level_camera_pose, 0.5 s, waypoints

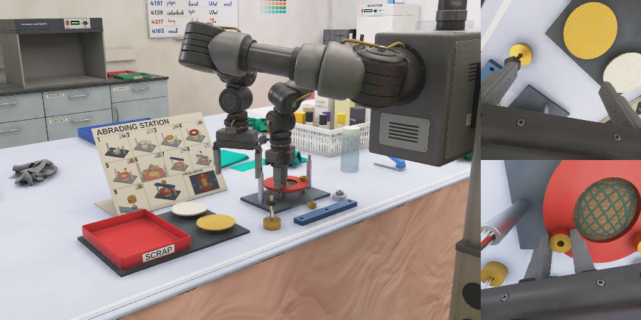R 121 523 1541, 0 100 0, 61 0 80, 25. L -14 424 1361, 1 100 0, -93 0 37, 110. Base. Camera 596, 0 28 96, 100 2 0
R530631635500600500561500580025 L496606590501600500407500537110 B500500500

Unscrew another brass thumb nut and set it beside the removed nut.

R530631635500600500446500584014 L497606590
